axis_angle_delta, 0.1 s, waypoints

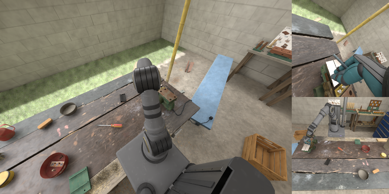R 454 -297 1008, -14 6 -99, 37 -92 -11, 2, tips 13 30 104, 20 44 106, 5 46 106. Base. Head -38 52. Camera -1 111 1558, 49 -39 -78, -62 -78 0

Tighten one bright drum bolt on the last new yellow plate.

position: -3.1 -3.9 0.0; rotation: 0.08 0.17 -0.98 24.9; gripper: 0.0; thumb: 0.3 1.3 -0.5; index: -0.1 -0.4 -0.2; middle: 0.0 -0.5 -0.2
base: 0.1 0.0 0.0
head: 0.1 0.0
